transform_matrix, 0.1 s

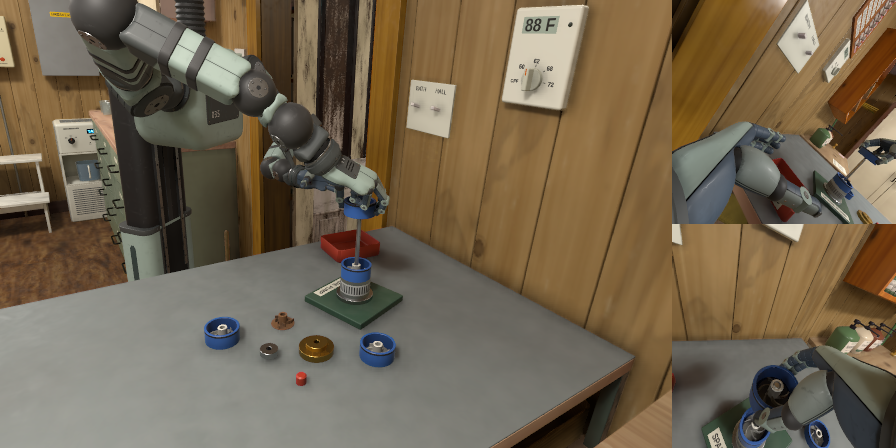R 560 -244 205, 0 47 -88, 100 4 2, 52, tips 13 4 105, 20 68 105, 5 68 105, -8 36 47. L 369 60 132, 40 -92 -3, -92 -40 -1, 80, tips 12 7 104, 18 -86 105, 3 -85 105, -10 -86 102. Base. Camera 752 -984 470, -29 88 -37, 95 32 4
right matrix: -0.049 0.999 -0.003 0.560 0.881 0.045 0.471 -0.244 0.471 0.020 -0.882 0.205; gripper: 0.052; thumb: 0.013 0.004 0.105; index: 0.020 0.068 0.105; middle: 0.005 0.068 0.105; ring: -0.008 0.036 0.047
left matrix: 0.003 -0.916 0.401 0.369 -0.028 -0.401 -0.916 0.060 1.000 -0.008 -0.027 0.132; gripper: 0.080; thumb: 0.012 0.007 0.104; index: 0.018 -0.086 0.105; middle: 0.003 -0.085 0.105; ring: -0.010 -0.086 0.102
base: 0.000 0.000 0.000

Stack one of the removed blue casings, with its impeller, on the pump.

right matrix: -0.049 0.999 -0.002 0.560 0.881 0.044 0.471 -0.244 0.470 0.021 -0.882 0.176; gripper: 0.037; thumb: 0.014 0.020 0.104; index: 0.019 0.060 0.104; middle: 0.005 0.061 0.104
left matrix: 0.003 -0.916 0.401 0.369 -0.028 -0.401 -0.916 0.060 1.000 -0.009 -0.027 0.132; gripper: 0.079; thumb: 0.013 0.007 0.105; index: 0.018 -0.085 0.106; middle: 0.003 -0.086 0.105
